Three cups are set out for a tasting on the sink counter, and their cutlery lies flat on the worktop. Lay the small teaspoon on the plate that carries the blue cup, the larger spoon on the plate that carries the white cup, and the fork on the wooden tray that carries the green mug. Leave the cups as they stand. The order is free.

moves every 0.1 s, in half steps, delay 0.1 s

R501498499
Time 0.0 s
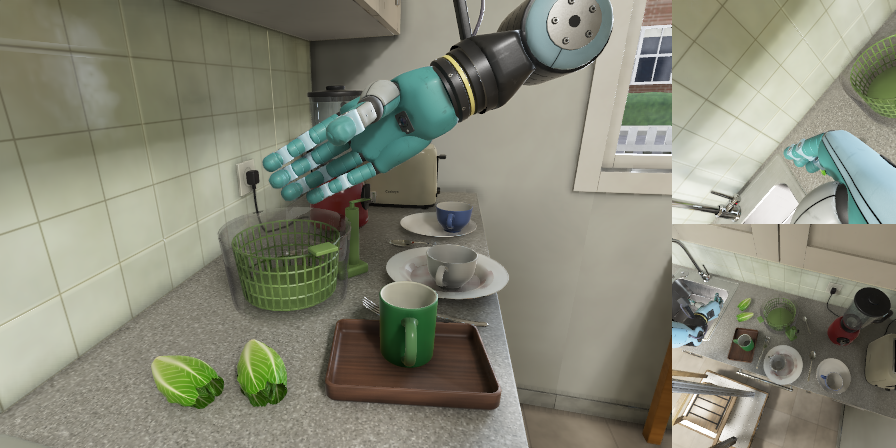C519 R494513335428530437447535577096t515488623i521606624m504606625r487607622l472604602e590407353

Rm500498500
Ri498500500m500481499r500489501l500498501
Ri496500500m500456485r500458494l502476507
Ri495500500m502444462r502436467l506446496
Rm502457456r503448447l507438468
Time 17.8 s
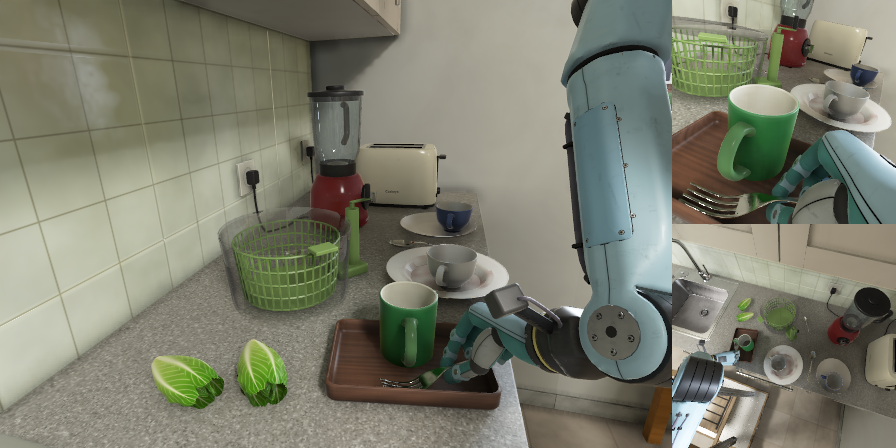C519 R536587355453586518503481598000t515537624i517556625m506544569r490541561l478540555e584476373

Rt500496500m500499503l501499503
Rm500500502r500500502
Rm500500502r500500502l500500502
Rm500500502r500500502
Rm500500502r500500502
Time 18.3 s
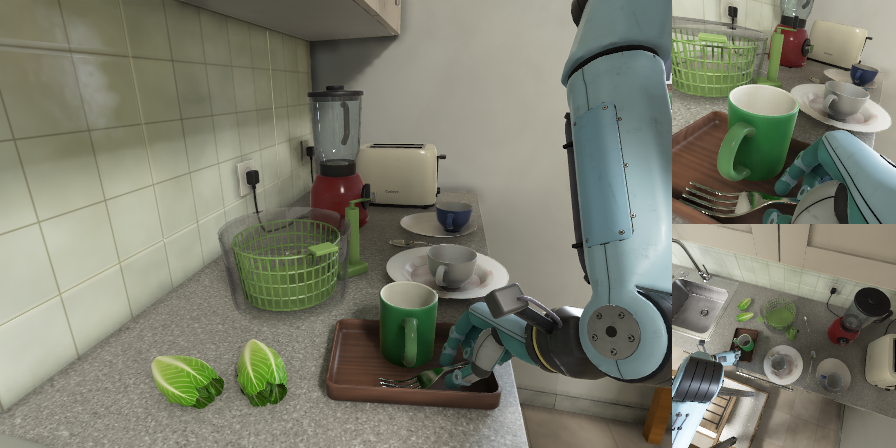C519 R536587355453586518503481598006t516531624i516562625m506543573r490541564l479539559e584476373

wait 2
R501490499
R503480500e513488507
R507464501
R514452502498500496500
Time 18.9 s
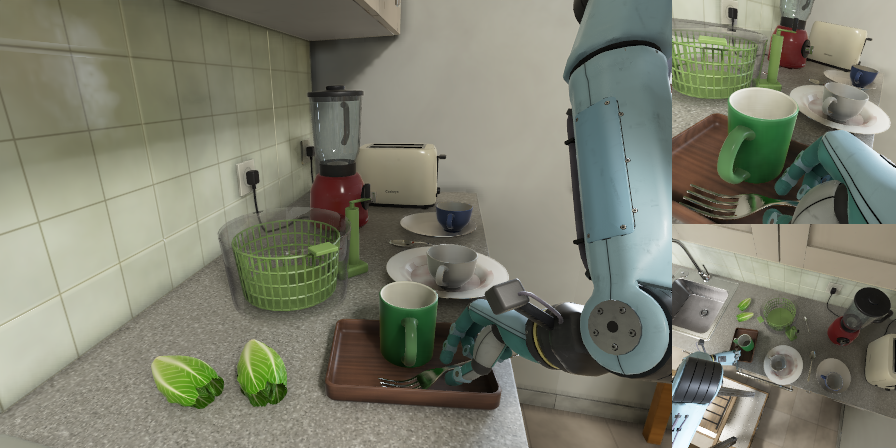C519 R536585355453586518503481598006t516531624i516562625m506543574r490541566l479539559e585475373

R531450505495500487500
R551456510492498479500
R570468514488498469500t499504500i500497500
R583478518485498464500
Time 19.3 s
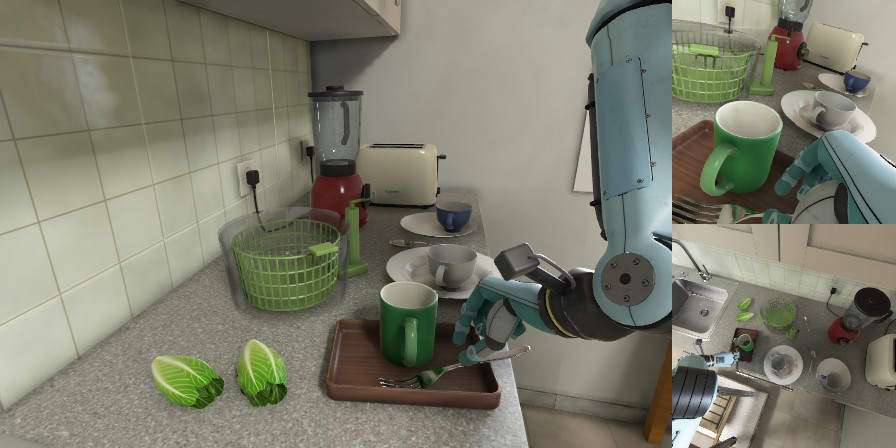C519 R541579356459590516502483599006t516531624i516562625m506543574r490541566l479539559e591467374

R590486519483498459500i500496500
R592490519483498457500t500503500i500496500
R592492519482498455500t500503500
R587496519483498457500t500499500i500499500e564468525
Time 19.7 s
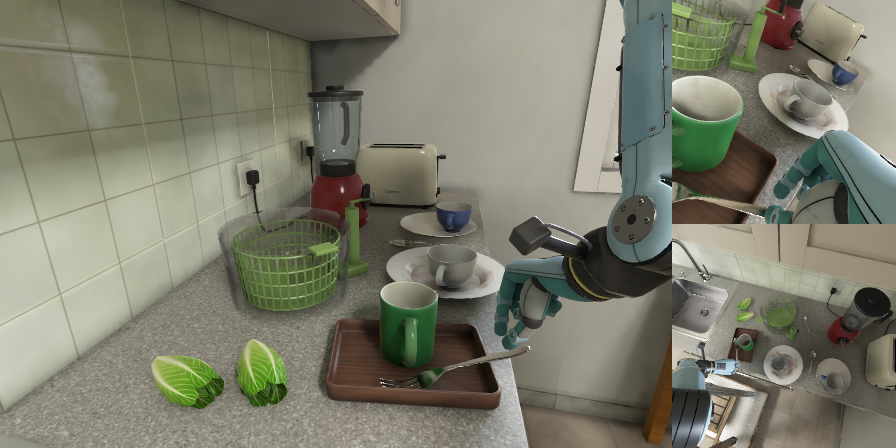C519 R556577359479598508498492600000t515536624i516557625m506543574r490541566l479539559e603458378

R571516515486498465500t501504499i501496499m500500498r500500499l500500499
R551536510491498475500t500500501i500499500m499500500r500499501l501500500
R521544504t501500500
R496540499497500492500t500503499i500497499m500500499r500500499l500500499
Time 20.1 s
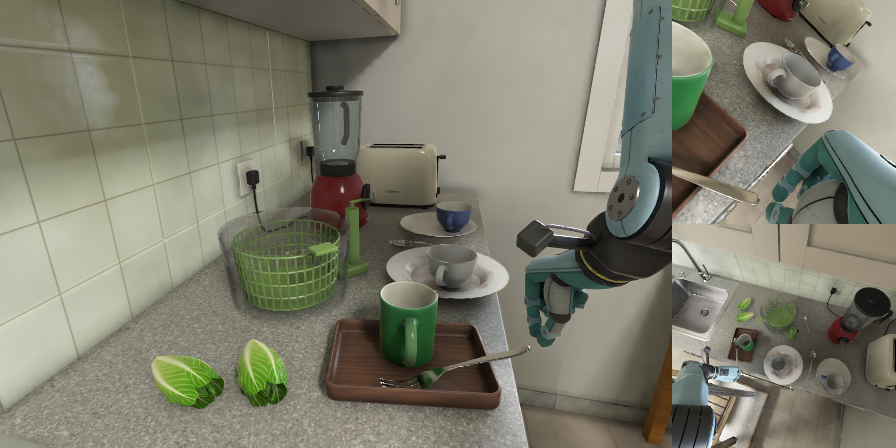C519 R567580362498600501496499600000t515538624i516555625m506543573r490540566l479539559e610455382

R474526495t499500500i500501500m500500501r499500500l500500501
R464514491t500504499i501497499m501500499r500500499l500500499
R462506491m500500498r500500498l500500498
R460502490i500497499m500500497r500500497
